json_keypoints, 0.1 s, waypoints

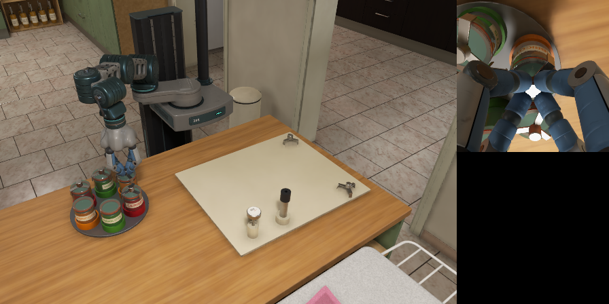R 430 -417 111, 4 0 -100, 85 52 3, 11, tips 0 -15 155, 15 0 156, 0 16 156, -15 0 156. Base. Camera 1381 -676 847, -67 46 -58, 56 83 0
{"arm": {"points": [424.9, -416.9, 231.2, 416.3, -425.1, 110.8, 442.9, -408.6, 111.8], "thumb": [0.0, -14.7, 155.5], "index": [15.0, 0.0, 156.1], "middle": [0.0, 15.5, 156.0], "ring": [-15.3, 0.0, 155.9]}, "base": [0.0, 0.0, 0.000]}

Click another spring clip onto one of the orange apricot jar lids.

{"arm": {"points": [424.9, -417.1, 226.1, 421.1, -422.2, 105.9, 438.1, -411.7, 106.5], "thumb": [0.0, -15.8, 155.5], "index": [16.1, 0.0, 156.1], "middle": [0.0, 16.7, 156.1], "ring": [-16.4, 0.0, 155.9]}, "base": [0.5, -0.1, -0.001]}
